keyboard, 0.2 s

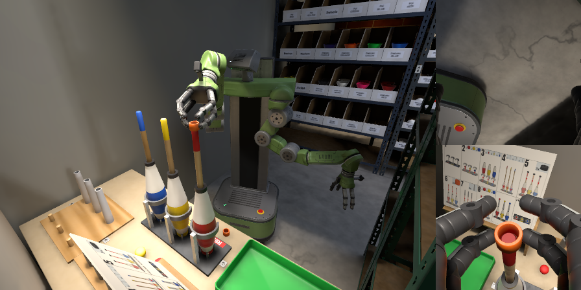R -76 200 551, -22 44 -87, -97 -1 24, 20, tips 18 -18 147, 18 18 147, -18 19 147, -18 -19 147. L 636 828 932, 0 100 0, 1 0 -100, 126, tips 18 74 147, 18 -74 147, -18 -74 147, -18 74 147. Base. Camera 1341, -2 45 89, 100 5 0

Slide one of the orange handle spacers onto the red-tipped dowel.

R> f20 middle 0 -1 -1
